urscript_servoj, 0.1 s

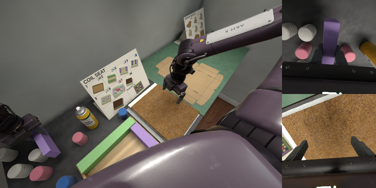R joints -31 128 6 121 -48 13 42, 384 -350 174, 0 0 -100, -99 -13 0, 110. L joints 107 63 -119 104 -75 4 -26, 453 333 167, 0 0 -100, 41 -91 0, 29. Torso joints 809. Base. Head -25 54. Camera 122 -31 691, 53 -25 -81, -43 -90 0
servoj([-0.5446, 2.2293, 0.1107, 2.1199, -0.8434, 0.2204, 0.7281]) # right
rq_move(0) # right
servoj([1.8685, 1.0994, -2.0776, 1.8130, -1.3054, 0.0753, -0.4548]) # left
rq_move(189) # left
set_torso([0.809])
set_base([0.000, 0.000, 0.0000])
set_head([-0.4421, 0.9363])

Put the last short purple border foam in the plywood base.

servoj([-0.5375, 2.2255, 0.1054, 2.1243, -0.8445, 0.2180, 0.7263]) # right
servoj([1.8708, 1.1030, -2.0768, 1.8193, -1.3072, 0.0731, -0.4519]) # left
rq_move(200) # left
set_base([-0.004, -0.003, 0.0068])
